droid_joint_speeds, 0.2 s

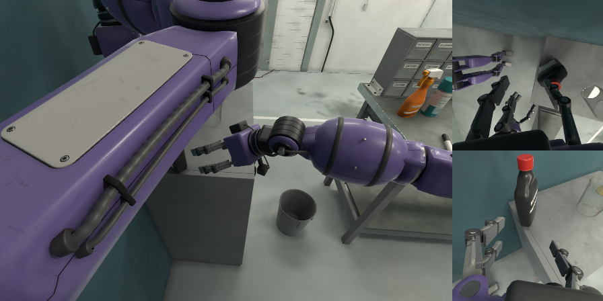R joints 67 51 -65 109 -118 34 -154, 549 83 1044, 35 72 -60, 80 -56 -20, 102. L joints 118 -5 107 81 76 106 -120, 555 263 1207, -18 -6 -98, 91 38 -19, 70. Torso joints 536. Camera 103 6 1484, 72 6 -69, 8 -100 0

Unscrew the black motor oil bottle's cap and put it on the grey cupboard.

[-0.37, -0.37, 0.01, -0.30, -0.65, -0.51, -0.09, 0.20, -0.03, 0.05, 0.30, -0.33, 0.04, -0.31, -0.71, 0.45, 0.008]
